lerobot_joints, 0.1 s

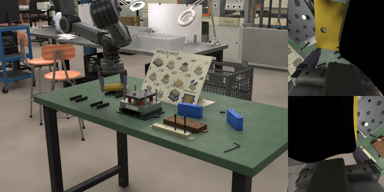R joints -11 50 -51 118 -49 -66 33, 131 -222 157, -2 -6 -100, 97 -23 0, 94. L joints 2 2 -68 86 -26 -88 -10, 166 -95 150, 1 6 -100, -97 23 1, 94. Torso joints 766. Base. Camera -441 -1810 622, 40 87 -29, 91 -42 -2
{"right_j1.pos": -10.8, "right_j2.pos": 49.8, "right_j3.pos": -51.5, "right_j4.pos": 117.7, "right_j5.pos": -48.7, "right_j6.pos": -65.5, "right_j7.pos": 33.3, "right_grip.pos": 100, "left_j1.pos": 1.9, "left_j2.pos": 1.6, "left_j3.pos": -67.9, "left_j4.pos": 86.2, "left_j5.pos": -26.2, "left_j6.pos": -88.3, "left_j7.pos": -9.5, "left_grip.pos": 100, "t1.pos": 765.8, "forward.pos": 0.0, "left.pos": 0.0, "turn_left.pos": 0.0}

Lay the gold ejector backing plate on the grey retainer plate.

{"right_j1.pos": -10.4, "right_j2.pos": 49.6, "right_j3.pos": -51.7, "right_j4.pos": 118.7, "right_j5.pos": -46.8, "right_j6.pos": -63.7, "right_j7.pos": 32.4, "right_grip.pos": 100, "left_j1.pos": 1.5, "left_j2.pos": 0.8, "left_j3.pos": -67.9, "left_j4.pos": 86.8, "left_j5.pos": -26.5, "left_j6.pos": -86.6, "left_j7.pos": -9.8, "left_grip.pos": 100, "t1.pos": 766.2, "forward.pos": 3.6, "left.pos": -23.4, "turn_left.pos": 5.4}
